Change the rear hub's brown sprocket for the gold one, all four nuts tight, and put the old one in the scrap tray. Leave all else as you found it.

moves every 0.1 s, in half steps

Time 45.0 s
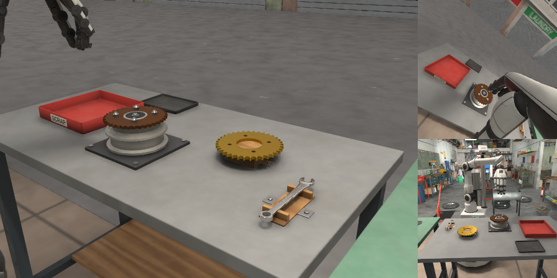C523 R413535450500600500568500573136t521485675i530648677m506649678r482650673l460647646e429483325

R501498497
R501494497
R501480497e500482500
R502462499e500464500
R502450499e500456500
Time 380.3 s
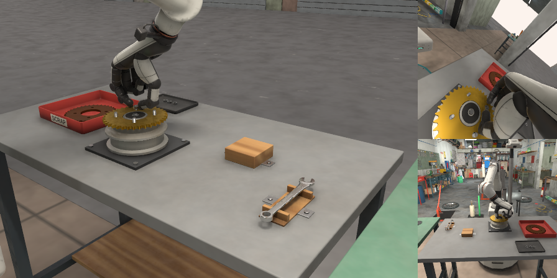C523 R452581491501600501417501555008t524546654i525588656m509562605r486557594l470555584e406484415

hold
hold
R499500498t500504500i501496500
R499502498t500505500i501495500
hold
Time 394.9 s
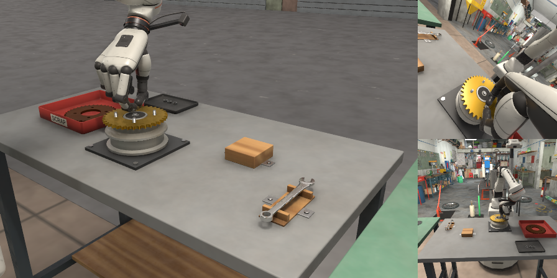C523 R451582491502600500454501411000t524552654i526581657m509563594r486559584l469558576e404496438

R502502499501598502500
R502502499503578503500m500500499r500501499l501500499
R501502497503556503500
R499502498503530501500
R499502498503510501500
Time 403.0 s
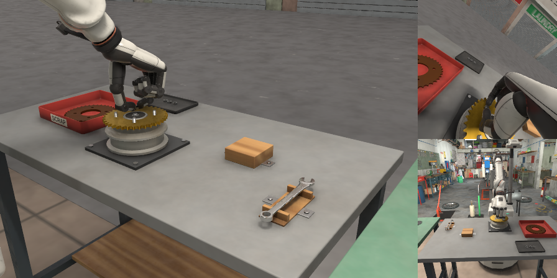C523 R453582490500600501569499572000t524551654i526580656m509562596r486558586l469558578e374470392

R497502499498528501500
R497502499497532499500t501504499i501497499
R497502499499536498500
R497502499499544498500
R497500499497552499500i500497499
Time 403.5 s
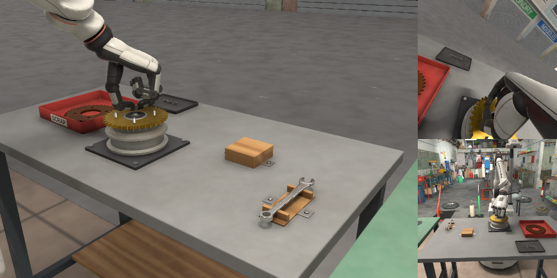C523 R452582490500600502589500546000t524551654i526581656m509562596r486558586l469558578e374470393

R497502499497568499500
R497502499500582500500
R496502499498592501500
R496502499496594499500
R496502501496596499500
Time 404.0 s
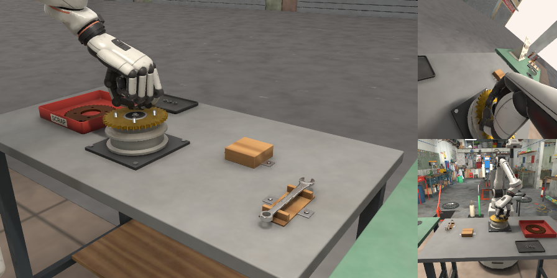C523 R451582489500600502596500470000t524552654i526581656m509562596r486558586l469558578e379473408

R496502501498600501500
R496502501499604503500
R498504501497604503500
R498504501497604503500
R498504501499604503500i501496498
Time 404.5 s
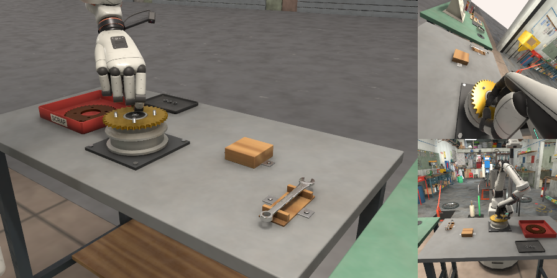C523 R451582490501600501529501404000t524552654i526581656m509562596r486558586l469558578e391486431

R498504501501606502500
R499504503501606502500t500503499i501495497m500500499r499501498l501500499
R501504502501606504500
R501504502501604504500m500501498l501500498
R502504499501598504500
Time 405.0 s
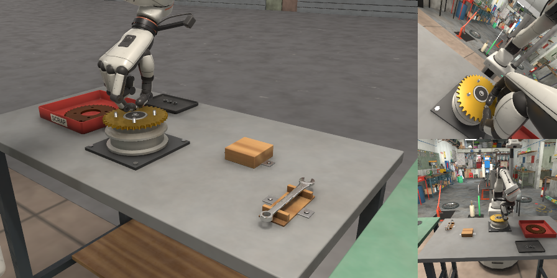C523 R451582491502600500443501418000t524552654i526581656m509562595r486559584l470558577e407498438

R500502500501584502500
R500502500503566501500t500504499i501494497m500500498r500501498l500501499
R499502498504546501500
R499502498503526501500
R499502498503510501500
